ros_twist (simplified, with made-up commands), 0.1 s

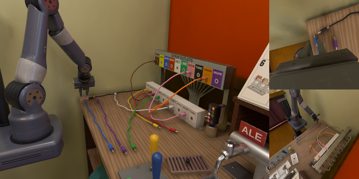R 325 293 943, 0 49 -87, 100 0 0, 26. Base. Camera 164 -813 1335, 38 86 -32, 91 -41 0

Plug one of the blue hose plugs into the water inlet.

twist: {linear: {x: 0.000, y: 0.000, z: 0.000}, angular: {x: 0.00, y: 0.00, z: 0.00}}
gripper: {position: 0.026}
cmd_vel: {linear: {x: 0.000, y: 0.000}, angular: {z: 0.00}}
